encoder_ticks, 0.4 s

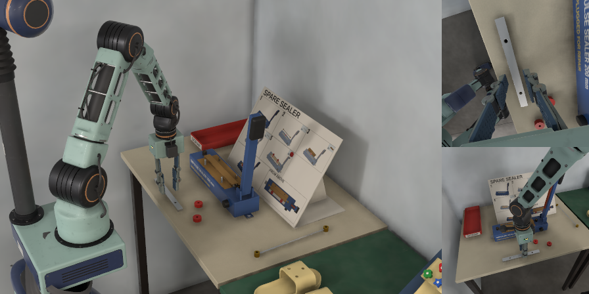R joints -30 30 5 117 -5 33 132, 384 242 845, 1 0 -100, 100 -6 1, 34. Torso joints 331. Camera -348 -1347 1979, 44 75 -50, 87 -50 0
1707,2389,2109,3383,1986,2419,3556,34,331

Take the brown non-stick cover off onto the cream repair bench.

1751,2349,2109,3280,2007,2563,3491,34,331
